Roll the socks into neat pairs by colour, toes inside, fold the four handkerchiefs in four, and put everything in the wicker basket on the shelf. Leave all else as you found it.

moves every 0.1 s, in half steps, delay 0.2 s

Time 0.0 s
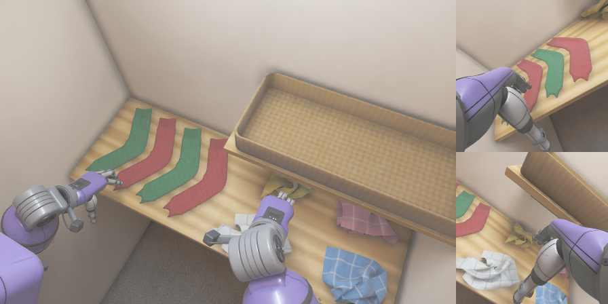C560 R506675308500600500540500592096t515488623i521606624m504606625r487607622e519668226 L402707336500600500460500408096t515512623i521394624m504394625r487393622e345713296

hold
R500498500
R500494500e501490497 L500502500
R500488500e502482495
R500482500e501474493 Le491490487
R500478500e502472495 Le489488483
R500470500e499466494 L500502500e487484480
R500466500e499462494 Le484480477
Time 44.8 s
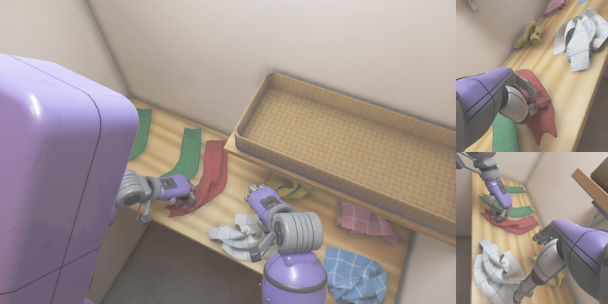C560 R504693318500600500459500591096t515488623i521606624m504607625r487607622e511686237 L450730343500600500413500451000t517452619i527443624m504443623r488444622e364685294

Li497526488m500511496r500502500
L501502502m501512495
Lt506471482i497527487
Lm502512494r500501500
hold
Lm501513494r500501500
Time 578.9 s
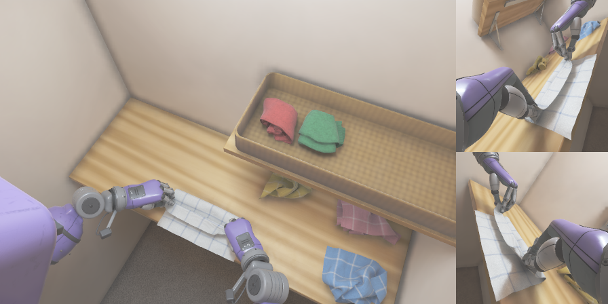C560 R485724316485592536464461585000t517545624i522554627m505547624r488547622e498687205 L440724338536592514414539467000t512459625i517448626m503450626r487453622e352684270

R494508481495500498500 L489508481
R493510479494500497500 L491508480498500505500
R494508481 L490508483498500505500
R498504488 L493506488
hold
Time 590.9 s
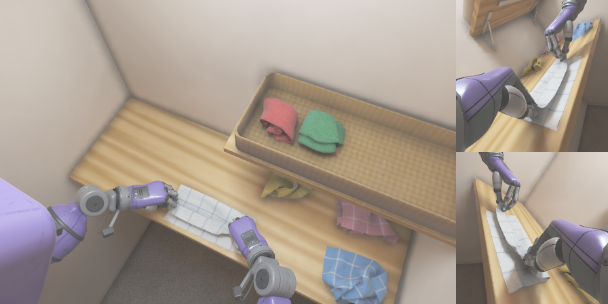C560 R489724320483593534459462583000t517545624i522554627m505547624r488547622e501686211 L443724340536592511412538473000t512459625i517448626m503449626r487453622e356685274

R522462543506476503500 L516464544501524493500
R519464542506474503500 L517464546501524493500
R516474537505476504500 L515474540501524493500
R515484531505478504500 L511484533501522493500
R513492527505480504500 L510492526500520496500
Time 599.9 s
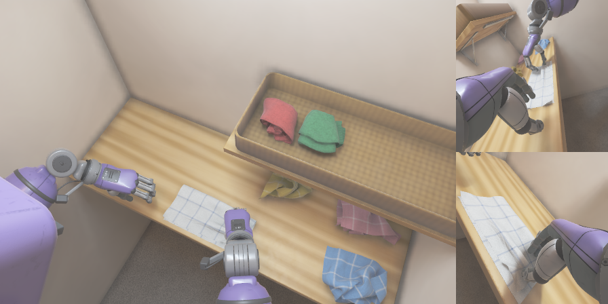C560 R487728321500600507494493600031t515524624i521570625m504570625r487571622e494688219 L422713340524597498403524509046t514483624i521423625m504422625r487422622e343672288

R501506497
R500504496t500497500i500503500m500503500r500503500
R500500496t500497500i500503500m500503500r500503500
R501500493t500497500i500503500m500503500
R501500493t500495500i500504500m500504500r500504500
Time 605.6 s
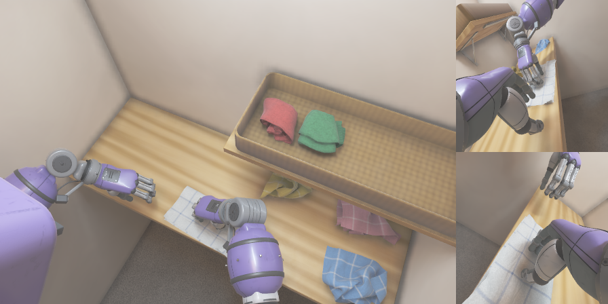C560 R471730328498600502412497548031t516528623i521572625m504575625r488575622e502676246 L422713340524597498403524509046t514483624i521423625m504422625r487422622e343672288

Rt500502501i500497500m500495500r500494500
Rt500504500i500496500m500496500
Rt500502500m500497500r500496500
Rt500506498i500495499m500495499r500496500
Rt500502500i500497500m500496500r500496500
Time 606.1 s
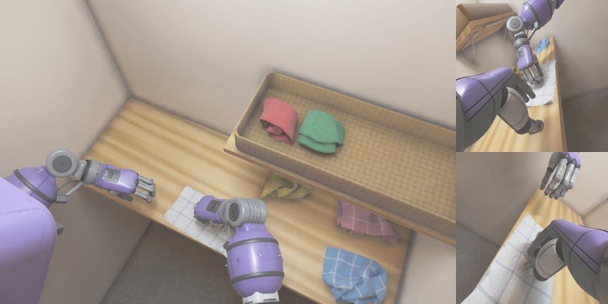C560 R470730328498600502412497548014t516536622i521564624m504567624r488567622e502676246 L422713340524597498403524509046t514483624i521423625m504422625r487422622e343672288

Rt500504499i500496499m500496500
Rt500504499i500496499m500497500r500497500
Rt500505499i500496499m500497500r500497500
Ri500497500
Rt500503500i500498500m500498500r500498500
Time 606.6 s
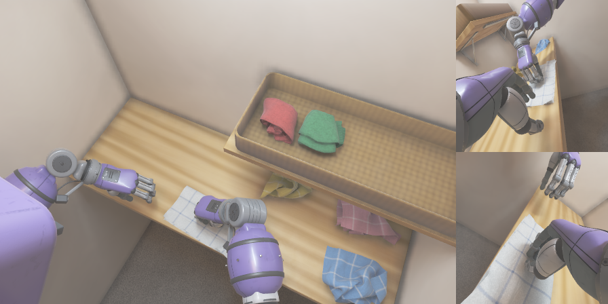C560 R470730328498600502412497548003t517542620i521558623m504562624r488562622e502676246 L422713340524597498403524509046t514483624i521423625m504422625r487422622e343672288

Rt499488504i500507502m500503501r500502500
Rt499493503i500504502m500501501r500498500
Rt499491503i500504502r500501500
Rt500499501i500501501m500501501r500498500
Rt500507499i500497499m500498500r500498500
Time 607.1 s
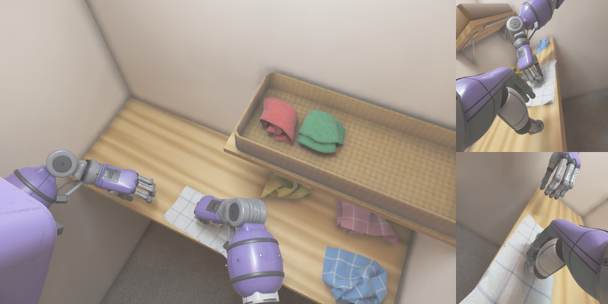C560 R470730328498600502412497548010t516536623i521561625m504562625r488560622e502676246 L422713340524597498403524509046t514483624i521423625m504422625r487422622e343672288

Rt501514496i500493498m500496499
Rt501514495i500492497m500495498
Rt501510496i500494498r500498500
Rm500498499
hold
Rt499489504i500501502m500500502r500501500
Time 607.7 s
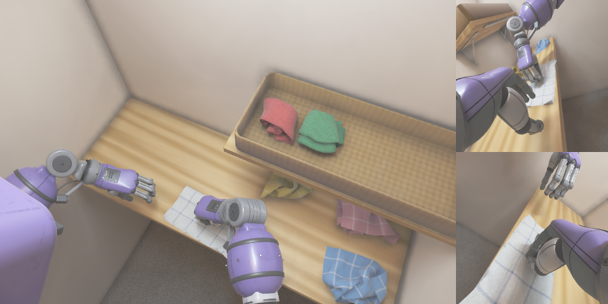C560 R470730328498600502412497548000t516547620i521557624m504557623r488556622e502676246 L422713340524597498403524509046t514483624i521423625m504422625r487422622e343672288

Rt500494503i500502501m500502502r500500499
Rt499490504i500503502r500502500
Rt500497501i500501500m500501500r500499500
Rt501504498i500496499m500498499r500496500
Rt501512495i499492497m500496498
Rt502515494i499491497m500495498
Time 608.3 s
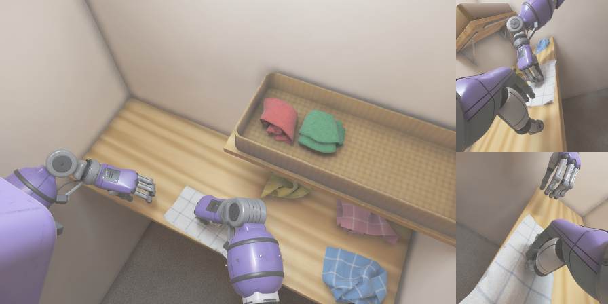C560 R470730328498600502412497548004t515539624i521558625m504558625r488556622e502676246 L422713340524597498403524509046t514483624i521423625m504422625r487422622e343672288

R500498500t501511496
Rm500498500
hold
Rt500492503i500501501m500502502r500498500
R500498500t500496503i500498501m500498501r500496500
Rm500497501r500498500
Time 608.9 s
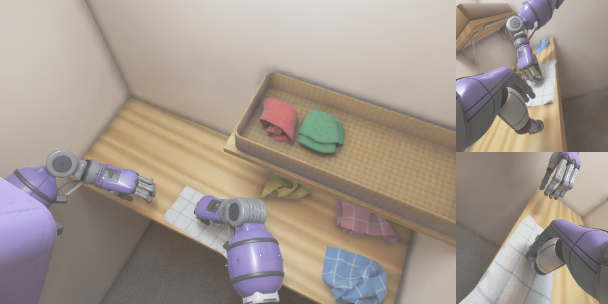C560 R470730328498600502412497548000t515546621i521555624m504554624r488553621e502676246 L422713340524597498403524509046t514483624i521423625m504422625r487422622e343672288

Ri500496500r500496500
Rt500503501i500495500m500496501r500497500
Rt500504500i500495499m500495500
Rt500495500i500503500m500506500r500508500
R500498500
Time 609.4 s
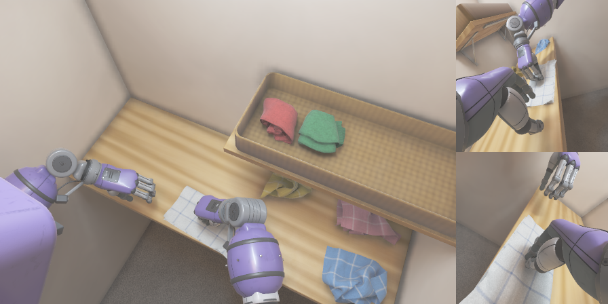C560 R470729328498600502412497548000t515542625i521553626m504550626r488547621e502676246 L422713340524597498403524509046t514483624i521423625m504422625r487422622e343672288

Rt500497499i500503499m500505499
R503496501t500495500i500505500m500505500r500507500
R503496501
Rt500494500i500506500m500506500r500506500
R500498500
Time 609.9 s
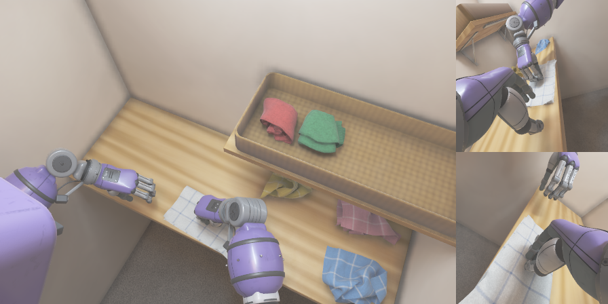C560 R471729328498600502412497548006t515536624i521557625m504557625r487558621e502676246 L422713340524597498403524509046t514483624i521423625m504422625r487422622e343672288

Rt500495500i500505500m500505500r500505500
hold
hold
Rm500501500
hold
Rt500497500i500503500m500503500r500503500
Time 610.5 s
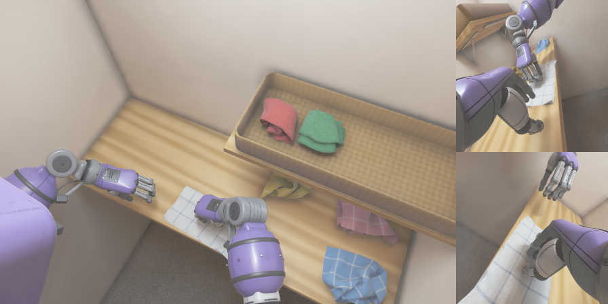C560 R471728328498600502412497548020t515529625i521564625m504565625r487565621e503676246 L422713340524597498403524509046t514483624i521423625m504422625r487422622e343672288

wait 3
Rt500497500i500503500m500503500r500503500
hold
Rr500502500
hold
Rt501497500i500503500m500503500r500503500
hold
Rr500502500
hold
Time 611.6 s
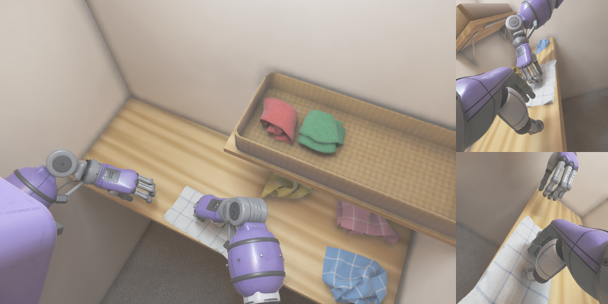C560 R471729328498600502412497548035t515522625i521572626m504572625r487573622e503676246 L422713340524597498403524509046t514483624i521423625m504422625r487422622e343672288

Rt500496500i500503500m500503500r500503500
Rt500497500
Ri500502500m500502500r500502500
Rt500499500
Rt500497500i500502500m500503500r500503500
hold
Ri500502500m500502500r500502500
hold
Rt500497500i500503500m500503500r500503500
R500502500t500497500i500503500
Rm500502500
hold
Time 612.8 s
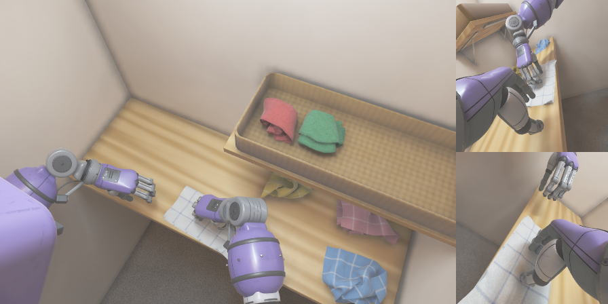C560 R471729328498600502412497548048t515515624i521578626m504579625r487579622e503676246 L422713340524597498403524509046t514483624i521423625m504422625r487422622e343672288

R500502500
R500506500
R500510500
R500510500
R500508500
hold
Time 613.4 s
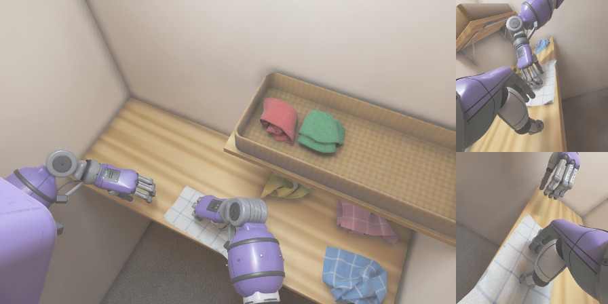C560 R471730328498600502412497548051t515514624i521580626m504580625r487581621e502676246 L422713340524597498403524509046t514483624i521423625m504422625r487422622e343672288

hold
R502502499
R500496500500500500500
R497494502
R493494504
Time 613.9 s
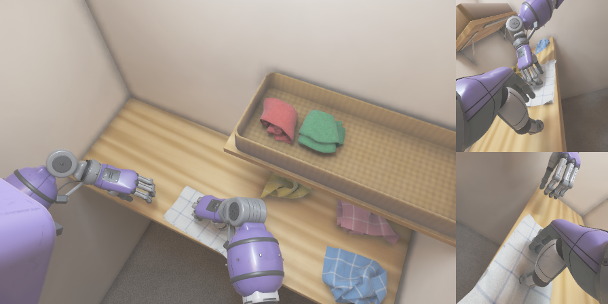C560 R471730328498600501412498548052t515514624i521580626m504580625r487581621e502676246 L422713340524597498403524509046t514483624i521423625m504422625r487422622e343672288

R495500503
R498506501
R500508500
R500508500
hold
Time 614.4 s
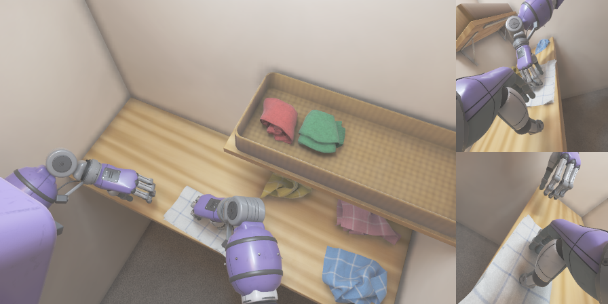C560 R470730328498600502412498548052t515513624i521580626m504580625r487581621e502676247 L422713340524597498403524509046t514483624i521423625m504422625r487422622e343672288

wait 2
Rt500504500i500498500m500499500r500495500
Rt500511499i500494499m500497499r500494500
Rt501517498i500491499m500495499r500494500
Rt501519497i500491499m500495499r500496500
Rt501515497i500492499m500494500r500496500
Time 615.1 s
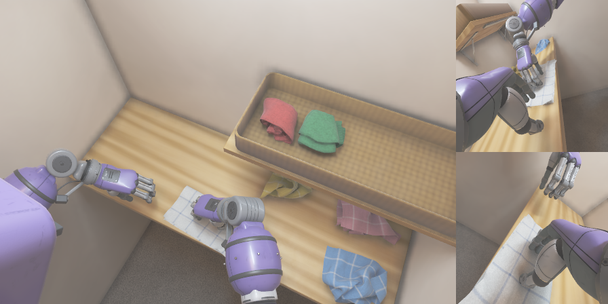C560 R470730329499600502412498548045t515517624i521576625m504579625r487576622e501676247 L422713340524597498403524509046t514483624i521423625m504422625r487422622e343672288

Rt500507499m500495500r500495500
Rt500500501r500494500
Rt499496502i500499501m500497501r500494500
Ri500501501m500499501r500497500
Rt499493502i500503501m500501501r500502500
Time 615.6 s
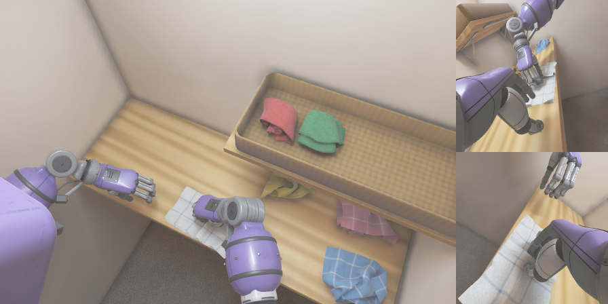C560 R470730329498600502412497548021t516533622i521567624m504571624r487569622e501676247 L422713340524597498403524509046t514483624i521423625m504422625r487422622e343672288

Rt499490501i500505500m500502500r500506500
Rt500489501i500505500m500503500r500507500
Rt500489501
Rt500490501r500502500
Rt500500501m500499500r500495500
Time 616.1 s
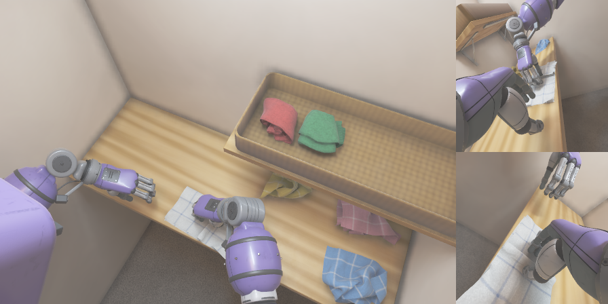C560 R470730329498600502412497548032t515525623i521572625m504573625r487573622e501676247 L422713340524597498403524509046t514483624i521423625m504422625r487422622e343672288

Rt501509499i500496499m500497499r500494500
Rt501516497i500493499m500495499
Rt501517496i500492499
Rt501512497i500494499m500496499r500498500
Rt501507498i500495499m500496499r500497500
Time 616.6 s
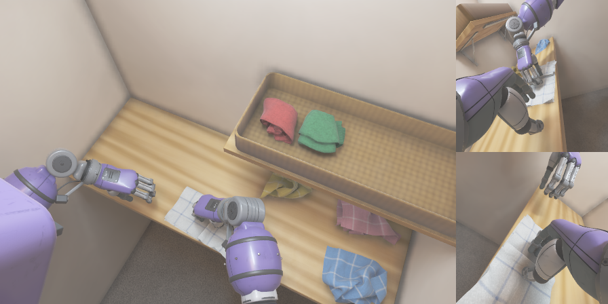C560 R470730328498600502412498548026t515529623i521570624m504571624r487569622e501676247 L422713340524597498403524509046t514483624i521423625m504422625r487422622e343672288

Rt500504500i500496500r500497500
Rt500503500i500496500m500497500r500497500
Rt500503500m500497500
Rt500504499i500496499m500497500r500497500
Rt500504499i500496499m500497500r500497500
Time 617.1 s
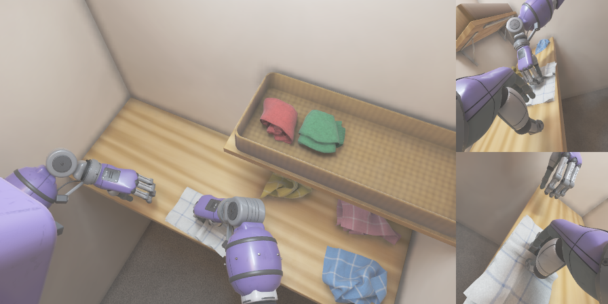C560 R470730329498600502412498548005t516542620i521561624m504565624r487564622e501676247 L422713340524597498403524509046t514483624i521423625m504422625r487422622e343672288

Rt500504499m500497500r500497500
Rm500497500r500497500
Rt500504499i499496500
Rm500498500r500498500
Rt500505499i500495499r500498500
Ri500495498m500498500r500498500
Rt501506498i500494498m500498500r500498500
R500500500m500498500r500498500
hold
Rt500506498m500498500
R500498500r500499500
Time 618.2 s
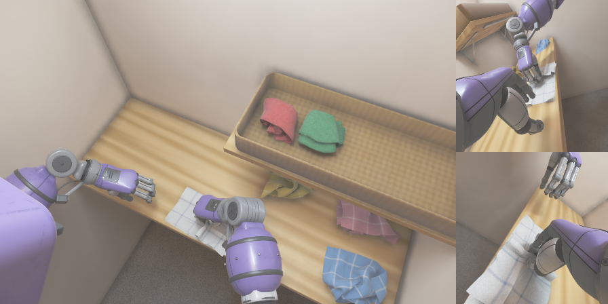C560 R470730328498600502412498548000t516545621i521559624m504558624r487557622e501676247 L422713340524597498403524509046t514483624i521423625m504422625r487422622e343672288

Ri500493498
R500498500t501507497r500499500
R500498500m500498499
hold
R500498500i499493498
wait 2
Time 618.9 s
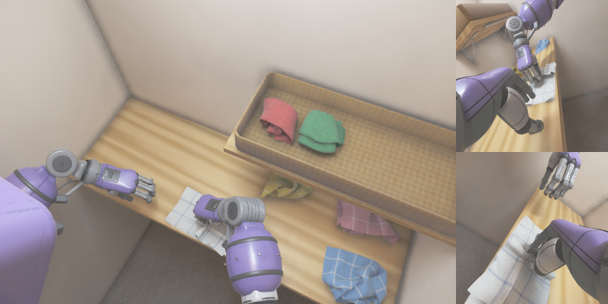C560 R470730328498600502412498548000t516545621i521559624m504556624r487556622e502676246 L422713340524597498403524509046t514483624i521423625m504422625r487422622e343672288

Rr500499500
Ri500493498
R500498500
R500488500
R500476500t501508497
R500470500i499493497
R499468498501502502500
R501462497501504502500
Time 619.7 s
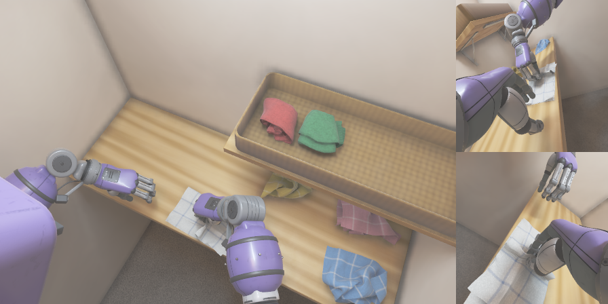C560 R470726328498600502412498548000t516545621i521558625m504556623r487555622e503675246 L422713340524597498403524509046t514483624i521423625m504422625r487422622e343672288

R503456496501508502500
R505452497502510503500
R505452497500510504500
R506450499500510504500
R508452498501510502500
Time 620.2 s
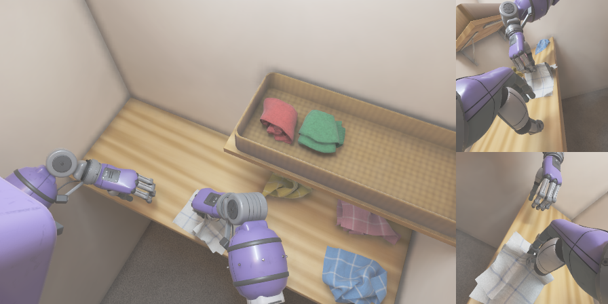C560 R471714328496600503416495554000t516545621i520559625m504556623r487555622e506675244 L422713340524597498403524509046t514483624i521423625m504422625r487422622e343672288

R512456493504516503500
R516458488504524503500
R520462486503528505500
R523460487503528505500
R523460487504528503500
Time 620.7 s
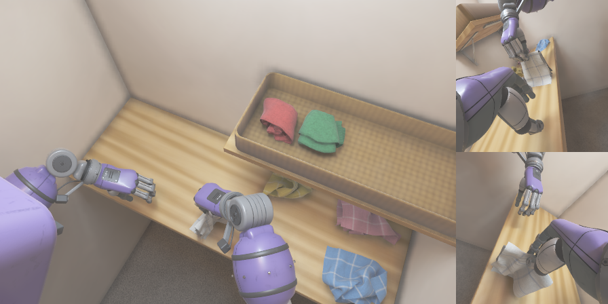C560 R474703326494600507426491567000t516545621i520559625m504556623r487555622e510675239 L422713340524597498403524509046t514483624i521423625m504422625r487422622e343672288

R520460486504528503500
R520462486504528503500
R520464486504526503500
R514478492502516503500
R505492497501506502500
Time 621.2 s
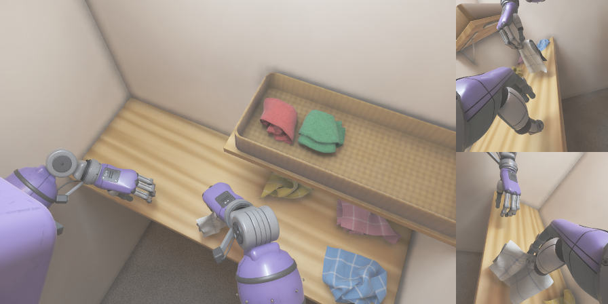C560 R479694323494599511443487581000t516545621i520559625m504556623r487555622e512676233 L422713340524597498403524509046t514483624i521423625m504422625r487422622e343672288

hold
R498500501
hold
hold
hold
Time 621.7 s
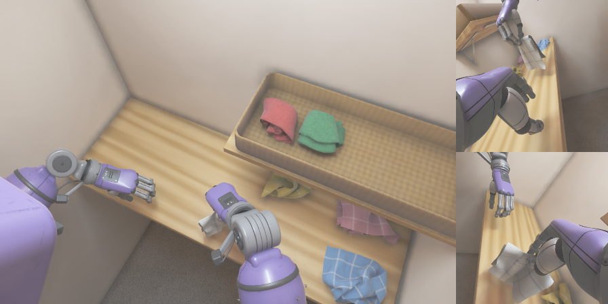C560 R480692322493599512448486584000t516545621i520559625m504556623r487555622e513676231 L422713340524597498403524509046t514483624i521423625m504422625r487422622e343672288

hold
hold
hold
hold
hold
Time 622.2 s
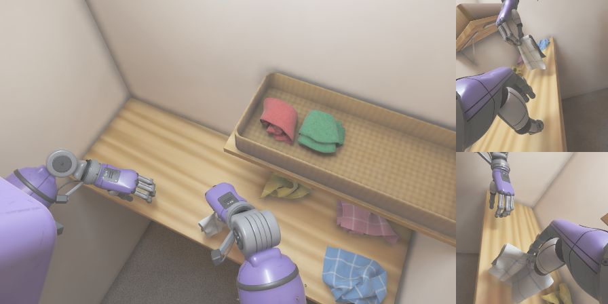C560 R480692322493599512448486584000t516545621i520559625m504556623r487555622e513676231 L422713340524597498403524509046t514483624i521423625m504422625r487422622e343672288

hold
hold
hold
hold
hold
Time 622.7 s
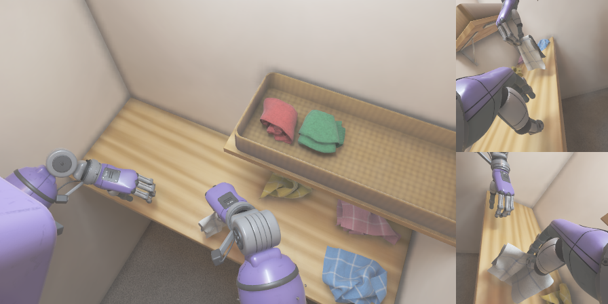C560 R480692322493599512448486584000t516545621i520559625m504556623r487555622e513676231 L422713340524597498403524509046t514483624i521423625m504422625r487422622e343672288

hold
hold
hold
hold
hold
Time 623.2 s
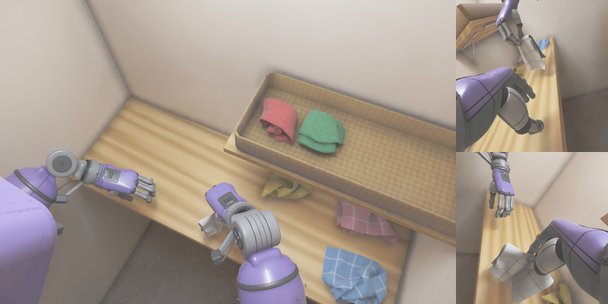C560 R480692322493599512448486584000t516545621i520559625m504556623r487555622e513676231 L422713340524597498403524509046t514483624i521423625m504422625r487422622e343672288

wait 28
Re477514504
Re453528506
Re439534509
Re442528512
hold
Re482506505
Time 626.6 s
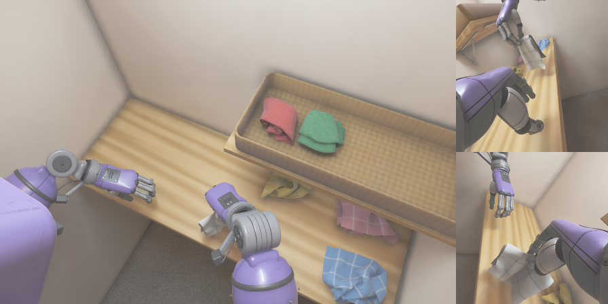C560 R480692322493599512448486584000t516545621i520559625m504556623r487555622e502682233 L422713340524597498403524509046t514483624i521423625m504422625r487422622e343672288

hold
hold
hold
hold
hold
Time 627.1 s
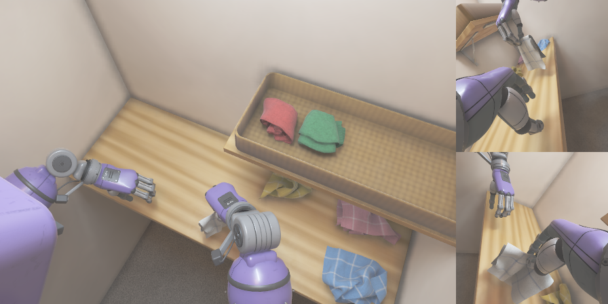C560 R480692322493599512448486584000t516545621i520559625m504556623r487555622e500683233 L422713340524597498403524509046t514483624i521423625m504422625r487422622e343672288

hold
R521478484506514503500
R542454469515526506500
R553442459519532505500
R551442460519532505500
R550444463519534505500
R550442463519534505500
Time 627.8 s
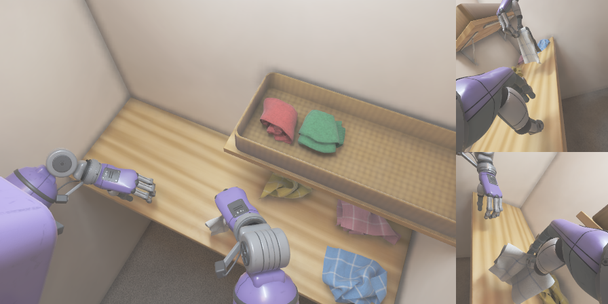C560 R487684318493597521461478589000t516545621i520559625m504556623r487555622e501684226 L422713340524597498403524509046t514483624i521423625m504422625r487422622e343672288

R550444463517532506500e488510466
R552442462517532506500
R556440464514530504500
R558438469510526501500
R566432470509524500500
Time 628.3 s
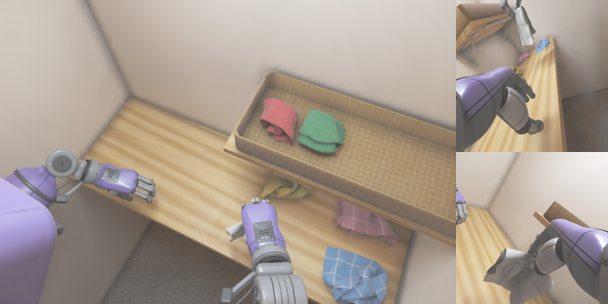C560 R500669309496592539489461591000t516545621i520559625m504556623r487555622e500686216 L422713340524597498403524509046t514483624i521423625m504422625r487422622e343672288

R565434473508524498500
R564434471506524499500
R564434471506524499500e535478522
R564434471506524499500
R565436473506524499500
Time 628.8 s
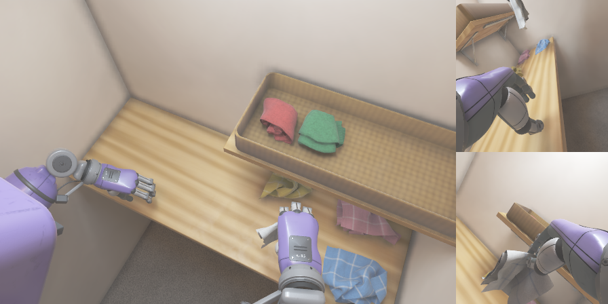C560 R516652301506589546509454588000t516545621i520559625m504556623r487555622e507682217 L422713340524597498403524509046t514483624i521423625m504422625r487422622e343672288

R571436471504522500500
R577440470502520499500
R579444469500518500500
R579444469500516500500
R577444470500516500500e545454507
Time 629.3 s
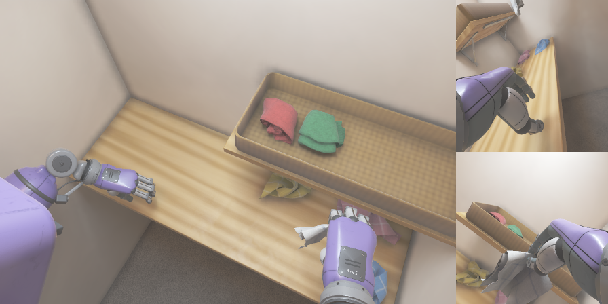C560 R534636294515586548526450583000t516545621i520559625m504556623r487555622e518674221 L422713340524597498403524509046t514483624i521423625m504422625r487422622e343672288

R574448472501516497500
R547466482
R519486494500504500500
hold
hold
